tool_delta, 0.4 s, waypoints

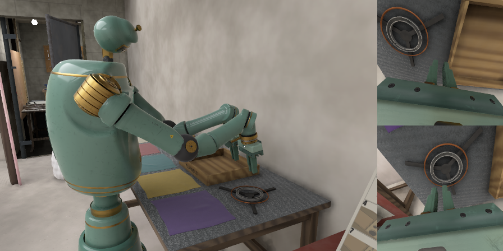R 255 406 997, 18 98 6, -32 0 95, 12. L 208 405 1142, 18 98 6, -32 0 95, 12. Base. Camera 540, 0 22 98, 100 1 0

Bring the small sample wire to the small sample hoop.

R499502500500500500501 L499501501500500499500 B507465491
